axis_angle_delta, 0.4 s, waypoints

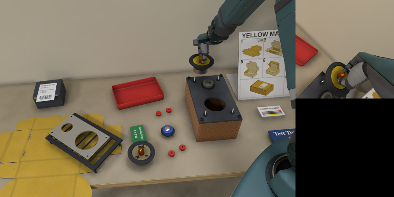R 533 -392 230, 0 -1 -100, 75 -66 1, 7, tips 15 31 124, 15 62 125, 7 44 63. Base. Camera 110 386 839, 49 -53 -69, -75 -66 -3

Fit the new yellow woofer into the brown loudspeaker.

position: -11.6 7.6 -1.4; rotation: 0.15 0.17 -0.97 2.5; gripper: 0.0; thumb: 0.2 1.7 -0.5; index: 0.3 -1.5 -0.4; middle: 0.0 0.0 0.0
base: 0.0 0.0 0.0
